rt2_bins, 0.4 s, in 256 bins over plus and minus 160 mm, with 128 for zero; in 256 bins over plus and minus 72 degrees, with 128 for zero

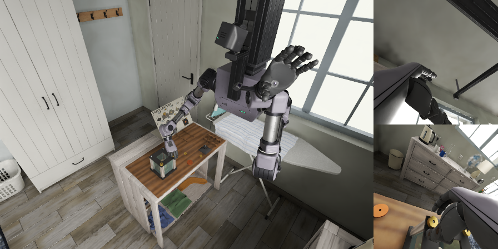R 243 -353 175, 0 0 -100, 30 96 0, 42, tips 13 16 125, 23 73 126, 5 74 125, -11 40 66, -27 38 59. L 512 331 1127, 86 44 25, 36 -18 -92, 96, tips 15 12 123, 26 -105 124, 5 -106 125, -16 -106 122, -40 -102 103. Base. Camera 979 482 1322, -58 -55 -61, -69 72 0

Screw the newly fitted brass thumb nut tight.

0 127 125 128 128 128 128 153 129 130 128 128 128 128 128 128 128 128 128 128 128 128 128 128 128 128 128 128 128 0 128 128 128 128 128 128 128 128 128 128 128 128 128 128 128 128 128 128
